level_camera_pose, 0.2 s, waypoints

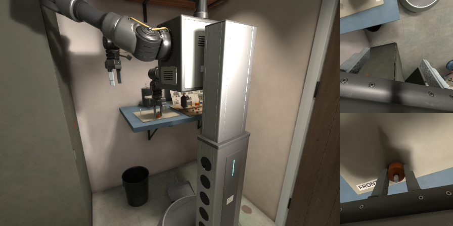R -92 331 1082, 0 100 0, 94 0 35, 32. L -304 80 904, 0 100 0, 0 0 -100, 110. Base. Camera 356, -1 28 96, 100 3 0
R477583520500600500594500535032 L424520476500600500500500400110 B500500500

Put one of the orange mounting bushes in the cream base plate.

R477583520500600500594500535047
